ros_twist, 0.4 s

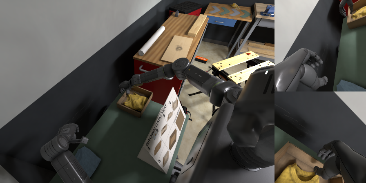R 648 -252 869, 8 2 -100, 99 15 8, 29, tips 15 25 124, 21 69 126, 4 69 125, -13 69 122, -27 71 109. L 588 205 989, 14 0 -99, -75 66 -10, 39, tips 15 -20 124, 21 -74 125, 4 -74 125, -12 -75 122, -27 -77 109. Base. Camera 135 215 1689, 41 -50 -76, -80 -60 -2

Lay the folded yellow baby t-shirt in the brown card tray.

right_twist: {linear: {x: -0.002, y: 0.002, z: -0.025}, angular: {x: 0.00, y: 0.00, z: 0.00}}
right_gripper: {position: 0.029}
right_thumb: {thumb_x: 0.000, thumb_y: 0.000, thumb_z: 0.000}
right_index: {index_x: 0.000, index_y: 0.000, index_z: 0.000}
right_middle: {middle_x: 0.000, middle_y: 0.000, middle_z: 0.000}
right_ring: {ring_x: 0.000, ring_y: 0.000, ring_z: 0.000}
right_little: {little_x: 0.000, little_y: 0.000, little_z: 0.000}
left_twist: {linear: {x: 0.000, y: 0.000, z: 0.000}, angular: {x: 0.00, y: 0.00, z: 0.00}}
left_gripper: {position: 0.040}
left_thumb: {thumb_x: 0.000, thumb_y: 0.000, thumb_z: 0.000}
left_index: {index_x: 0.000, index_y: 0.000, index_z: 0.000}
left_middle: {middle_x: 0.000, middle_y: 0.000, middle_z: 0.000}
left_ring: {ring_x: 0.000, ring_y: 0.000, ring_z: 0.000}
left_little: {little_x: 0.000, little_y: 0.000, little_z: 0.000}
cmd_vel: {linear: {x: 0.000, y: 0.000}, angular: {z: 0.000}}
